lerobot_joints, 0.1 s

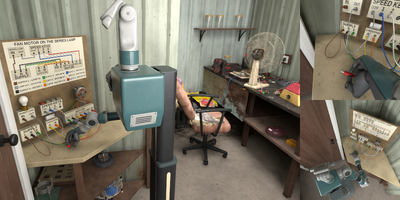R joints -40 23 26 117 23 -43 55, 329 -398 812, 35 28 -89, 61 -79 -1, 1, tips 18 35 106, 19 57 108, 7 44 65, -10 41 58, -22 40 53. Torso joints 770. Base. Camera 248 788 1520, -31 -88 -35, -94 34 0
{"j1.pos": -39.6, "j2.pos": 22.9, "j3.pos": 26.2, "j4.pos": 117.0, "j5.pos": 22.6, "j6.pos": -42.9, "j7.pos": 55.4, "grip.pos": 1, "thumb_x.pos": 17.8, "thumb_y.pos": 34.6, "thumb_z.pos": 105.6, "index_x.pos": 18.7, "index_y.pos": 56.7, "index_z.pos": 107.6, "middle_x.pos": 6.6, "middle_y.pos": 43.6, "middle_z.pos": 65.1, "ring_x.pos": -9.9, "ring_y.pos": 40.5, "ring_z.pos": 58.2, "little_x.pos": -21.7, "little_y.pos": 40.5, "little_z.pos": 53.2, "t1.pos": 770.4, "forward.pos": 0.0, "left.pos": 0.0, "turn_left.pos": 0.0}

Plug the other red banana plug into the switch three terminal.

{"j1.pos": -39.2, "j2.pos": 21.9, "j3.pos": 30.7, "j4.pos": 123.5, "j5.pos": 24.4, "j6.pos": -52.5, "j7.pos": 62.3, "grip.pos": 0, "thumb_x.pos": 18.6, "thumb_y.pos": 38.2, "thumb_z.pos": 104.0, "index_x.pos": 19.6, "index_y.pos": 52.9, "index_z.pos": 105.5, "middle_x.pos": 6.6, "middle_y.pos": 44.6, "middle_z.pos": 63.5, "ring_x.pos": -9.9, "ring_y.pos": 41.4, "ring_z.pos": 57.0, "little_x.pos": -21.6, "little_y.pos": 41.1, "little_z.pos": 51.6, "t1.pos": 770.6, "forward.pos": 0.1, "left.pos": 0.0, "turn_left.pos": 0.0}
